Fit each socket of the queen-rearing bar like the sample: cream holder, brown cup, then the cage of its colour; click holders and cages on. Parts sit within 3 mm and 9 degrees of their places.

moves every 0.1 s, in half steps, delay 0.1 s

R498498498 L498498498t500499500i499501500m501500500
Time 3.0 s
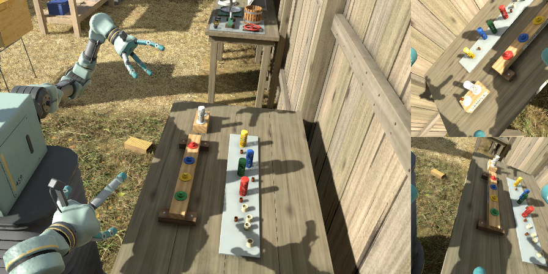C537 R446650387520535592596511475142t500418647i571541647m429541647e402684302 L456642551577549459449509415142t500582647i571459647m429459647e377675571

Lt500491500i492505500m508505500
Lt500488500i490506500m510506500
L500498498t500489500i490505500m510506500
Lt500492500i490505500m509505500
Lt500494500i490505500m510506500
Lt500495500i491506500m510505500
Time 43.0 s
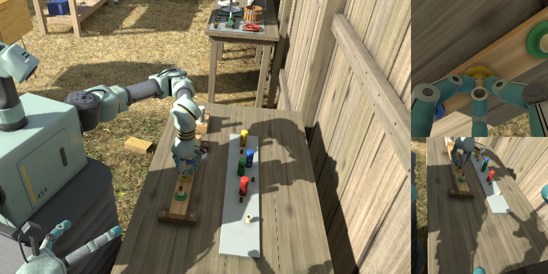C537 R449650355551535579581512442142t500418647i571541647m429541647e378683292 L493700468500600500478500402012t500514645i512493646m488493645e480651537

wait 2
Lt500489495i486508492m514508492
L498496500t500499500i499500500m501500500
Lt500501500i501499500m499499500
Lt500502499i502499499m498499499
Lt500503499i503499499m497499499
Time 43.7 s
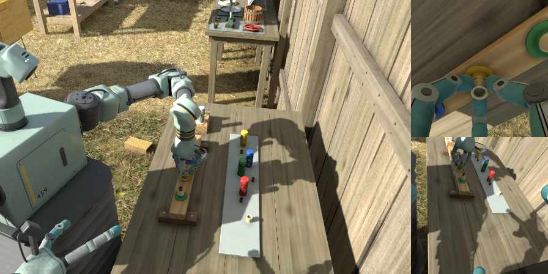C537 R449650355551535579581512442142t500418647i571541647m429541647e378683292 L493700468500600500478500402017t500516646i514492647m486492646e480651537

Lt500505500i504498500m496498500
Li504497501m496497501
Lt500503501
L500488500t500502501i502498501m498498501
L504468496i502499500
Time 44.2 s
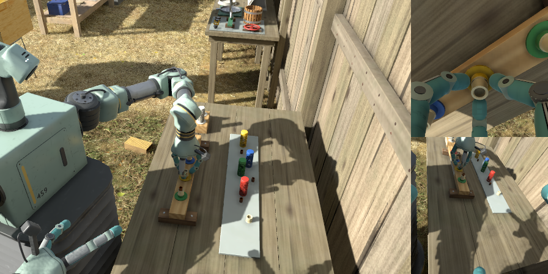C537 R449650355551535579581512442142t500418647i571541647m429541647e378683292 L493700468500600500478500402027t500522646i518489647m482489646e480651537

L523454482t500501500m499499500
L553456460
L580470438m499500500
L597484427
L601492422
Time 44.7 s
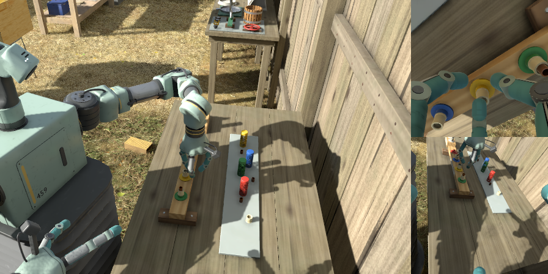C537 R449650355551535579581512442142t500418647i571541647m429541647e378683292 L502693462500600500478500402030t500523647i520488646m480489646e485649531

L603496422
L603496422e551498404
L603498422e547498400
L603500422e543496397
L603504424e538498391
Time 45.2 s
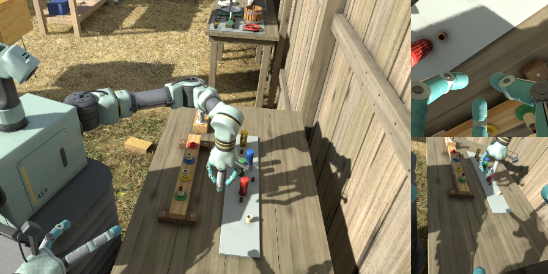C537 R449650355551535579581512442142t500418647i571541647m429541647e378684292 L522693447499600500478500402030t500523647i520488646m480489646e497648512

L597518427e532506391
L587540433e525518398
L568562449
L544572467
L521560484
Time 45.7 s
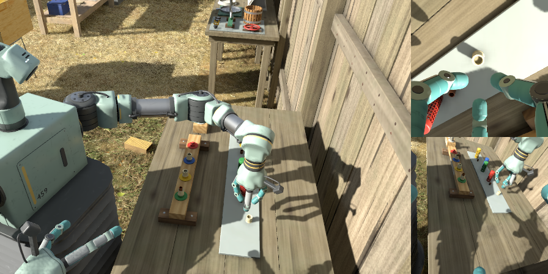C537 R449650355551535579581512442142t500418647i571541647m429541647e378683292 L543700431499600500478500402030t500523647i520488646m480489646e503649491

L506536496
hold
hold
L498498502
hold
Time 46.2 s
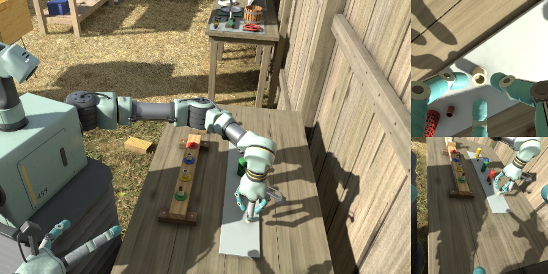C537 R449650355551535579581512442142t500418647i571541647m429541647e378683292 L544706430500600500478500402030t500523647i520488646m480489646e503653488

L500500502
L500510502
L500522504
L498530504
L498532502t500496500i497502500m503502500
L498524502t500495500i496502500m504502500
L498516502t500495500i496502500m504502500
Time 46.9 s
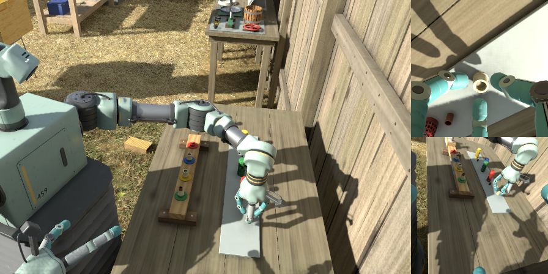C537 R449650355551535579581512442142t500418647i571541647m429541647e378683292 L545711430500600500478500402029t500522647i520489647m481489647e503656488

Lt500495500i496503500m504502500
L498502502t500495500i496503500m504502500
Lt500495500i496503500m504502500
Lt500499500i495502500m500501500
Lt500495498i494503497m506504497
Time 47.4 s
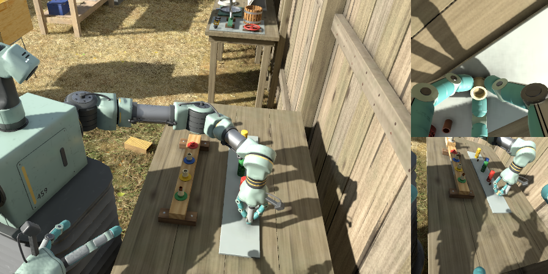C537 R449650355551535579581512442142t500418647i571541647m429541647e378683292 L545713430500600500478500402016t500515647i514492647m486491647e503657488

Lt500487493i484509490m517510490
Lt500483491i481511487m521512487
Lt500484491
L496484502
L496460504t500485492
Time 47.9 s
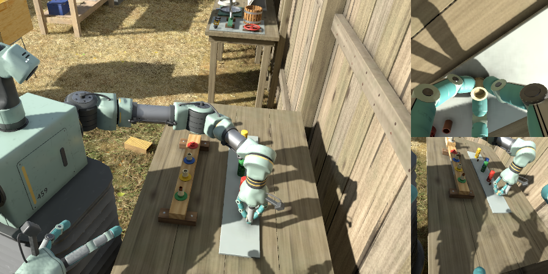C537 R449650355551535579581512442142t500418647i571541647m429541647e378683292 L545713430500600500478500402013t500513646i512493646m487493646e503657488

L489432519
L477412542
L459412571
L447428596
L438452611t500484491i481512487m521512486
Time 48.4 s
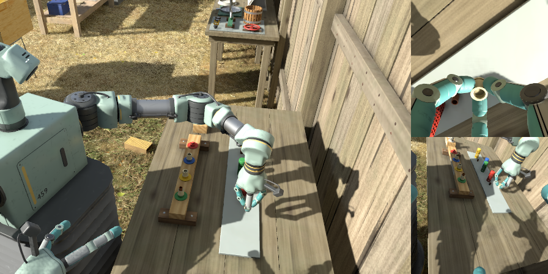C537 R449650354551535579581512442142t500418647i571541647m429541647e378683292 L542701436500600500478500402013t500513646i512493646m487492646e502650494

L435472619t500482490i479513485m523513484e456496617
L433484621t500480488i476514482m526514481
L433492623t500479487i475515481m526515480
L433496623m526515481
L431498623
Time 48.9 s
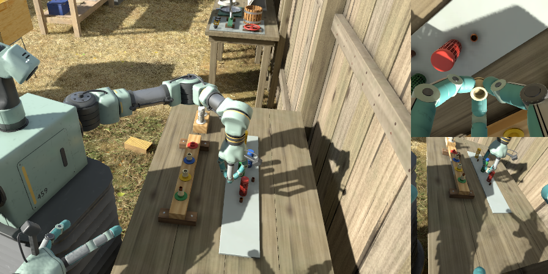C537 R449650355551535579581512442142t500418647i571541647m429541647e378684292 L529695459501600500478500402012t500513646i512493646m487492646e493648519

L431498623
L431498621
L433498621
L433498621
L431498621
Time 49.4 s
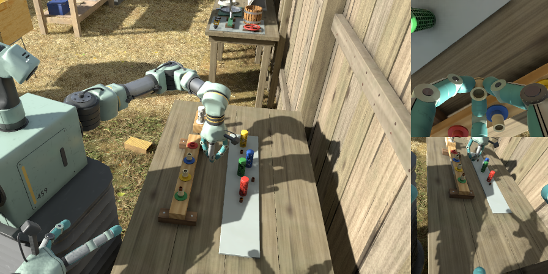C537 R449650355551535579581512442142t500418647i571541647m429541647e378684292 L515695484501600500478500402012t500513646i512493646m487492646e475647542

L431498621
L436498613
L445498596
L461498569
L477498538
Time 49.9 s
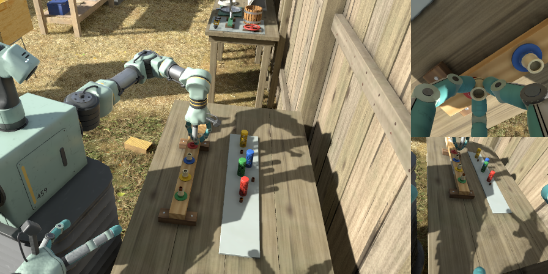C537 R449650355551535579581512442142t500418647i571541647m429541647e378684292 L503695507500600499478500402012t500513646i512493646m487492646e451644557

hold
hold
L498496500
hold
L496498500
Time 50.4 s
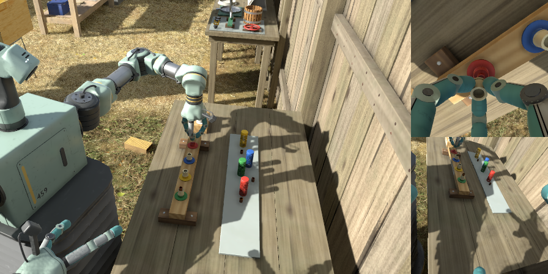C537 R449650355551535579581512442142t500418647i571541647m429541647e378684292 L499695513500600500478500402012t500513646i512493646m487492646e446643559

L496506498
L496514494
L496516494
L498512496
L498510498
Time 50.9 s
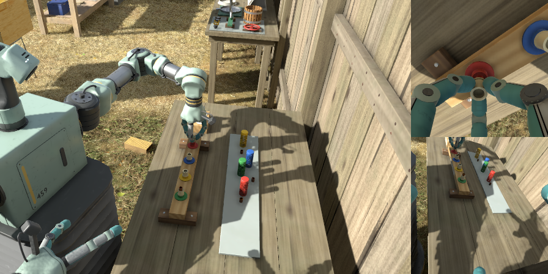C537 R449650355551535579581512442142t500418647i571541647m429541647e378684292 L499697513500600500478500402012t500513646i512493646m487492646e446643559

L498512500
L496518500
L496520500
L496524500t500480488m525516481
L498528500
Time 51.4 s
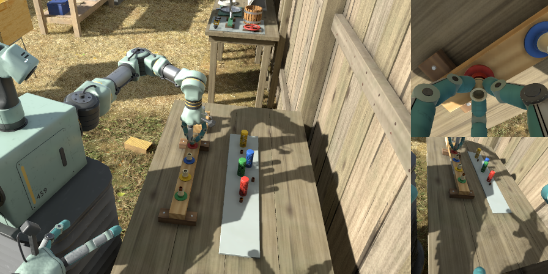C537 R448650355551535579581512442142t500418647i571541647m429541647e378683292 L499699512501600500478500402012t500513645i512493646m488492646e446643560

hold
hold
L498518502
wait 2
L498504502
L498492502
L498490502
